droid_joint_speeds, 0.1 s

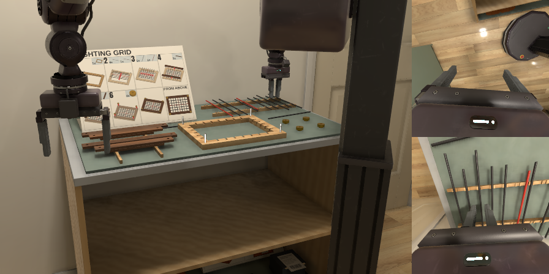R joints 76 86 -126 55 -46 25 117, 253 -720 61, 0 1 -100, 73 68 1, 19. L joints 107 60 -128 103 -65 3 -111, 449 328 162, 0 0 -100, -88 -47 0, 110. Torso joints 830. Base. Camera -87 990 463, 34 -88 -32, -94 -35 0

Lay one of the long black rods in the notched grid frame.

[-0.34, -0.19, -0.07, -0.11, 0.42, 0.16, 0.30, 0.82, 0.00, 0.00, 0.00, 0.00, 0.00, 0.00, 0.00, 0.00, 0.001, 0.000, 0.000, 0.00]
